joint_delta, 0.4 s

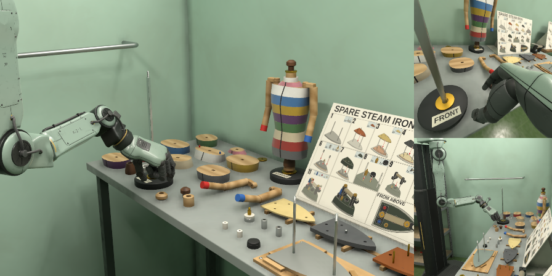R joints -40 -8 103 -33 -64 87, 493 230 57, 23 34 -91, 84 -54 2, 39, tips 19 15 149, 19 94 150, 8 52 89, -13 49 79. Torso joints 712. Base. Camera -5 -1203 598, 41 87 -27, 90 -43 -2

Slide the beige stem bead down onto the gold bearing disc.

R452516486425360683494t501505500i500497500m500500501r500500501
